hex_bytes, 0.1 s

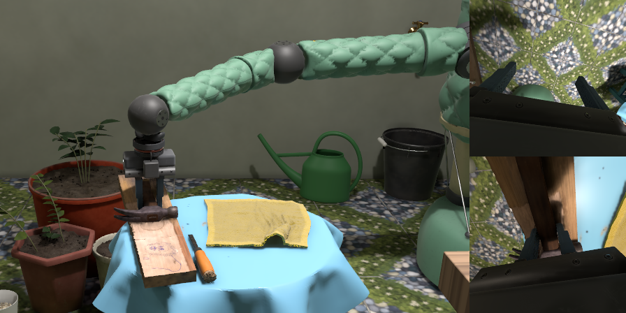R -176 554 1265, 0 100 1, 97 0 25, 32. L 966 366 1039, 0 100 0, -100 0 -8, 110. Camera 1016, 1 33 95, 100 -3 0

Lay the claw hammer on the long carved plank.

801800800800800800812800800800800800800000
